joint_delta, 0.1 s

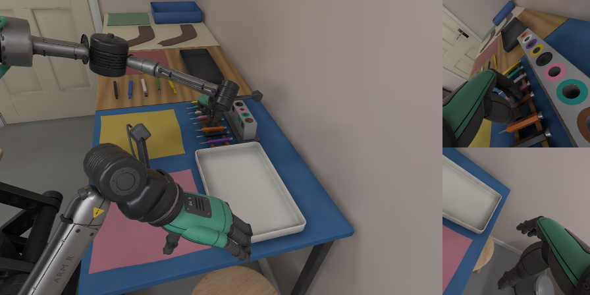R joints 41 39 -20 122 35 -99 35, 516 -210 930, 0 0 -100, 100 0 0, 96, tips 15 -12 123, 21 106 124, 4 106 125, -13 107 122, -28 104 102. L joints 82 23 -82 53 38 -111 121, 614 315 808, -6 19 -98, 10 -97 -20, 9, tips 15 -34 124, 24 -59 126, 6 -58 125, -10 -40 63, -21 -39 57. Torso joints 205. Base. Camera 478 -461 1349, 16 75 -64, 98 -17 5

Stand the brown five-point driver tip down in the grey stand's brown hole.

R501500500500500499500500t500500500 L519551496607509497555491t501494498i499504499m500503499r500500498l501499498 B500500500
